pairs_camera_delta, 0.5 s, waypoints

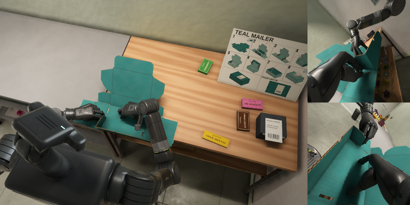R -118 85 1299, 3 43 90, -94 -29 17, 95, tips 16 -10 124, 24 99 126, 7 101 125, -10 42 59, -22 41 53. L -274 80 1289, 58 23 78, -79 37 48, 1, tips 15 -39 124, 21 -53 125, 4 -56 127, -10 -40 66, -22 -39 60. Base. Camera 1969, -4 -48 -88

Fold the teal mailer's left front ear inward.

R: position x=+1 y=+9 z=+11 rotation rx=-0.8 ry=+0.4 rz=-0.3 grip=-16 thumb thumb_x=-1 thumb_y=+7 thumb_z=+2 index index_x=+0 index_y=+0 index_z=+0 middle middle_x=+0 middle_y=+1 middle_z=+1 ring ring_x=+0 ring_y=+0 ring_z=+0 little little_x=+1 little_y=-1 little_z=+0 | L: position x=+38 y=+43 z=-14 rotation rx=-5.5 ry=-3.4 rz=+15.1 grip=+1 thumb thumb_x=+0 thumb_y=+1 thumb_z=+0 index index_x=+1 index_y=-4 index_z=+0 middle middle_x=+0 middle_y=+1 middle_z=-1 ring ring_x=+0 ring_y=+0 ring_z=+0 little little_x=+0 little_y=+0 little_z=+0 | base forward=+0 left=+0 turn_left=+0.0
